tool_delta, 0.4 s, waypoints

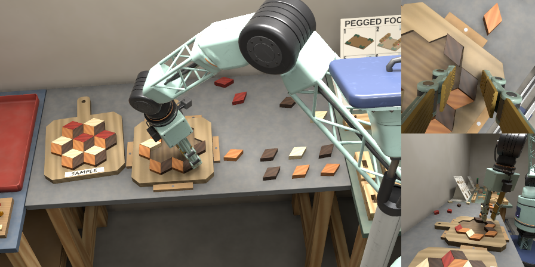R -123 1419 1135, 24 96 15, 52 0 -85, 46. Base. Camera 2285, -5 76 65, 100 6 0

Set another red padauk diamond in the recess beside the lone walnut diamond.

R629426525497468517500 B500500500
